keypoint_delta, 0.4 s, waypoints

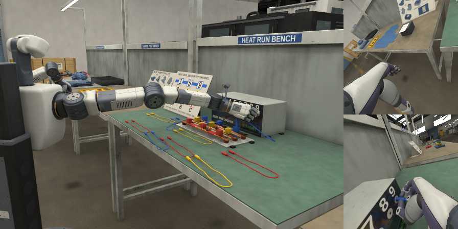R 424 321 1317, 79 49 37, 49 -15 -86, 0, tips 15 36 106, 18 57 109, 7 45 63, -10 43 56, -22 41 51. L -682 308 1722, 0 100 0, -16 0 -99, 96, tips 15 12 123, 21 -106 124, 4 -106 125, -13 -107 122, -28 -104 102. Base. Camera 1252, 0 23 97, 100 0 0

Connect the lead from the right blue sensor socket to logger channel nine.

R498501500496501507502499497t503495501i500505498m500499508r500497510l501498508 L503501501498499500498500500 B500500500
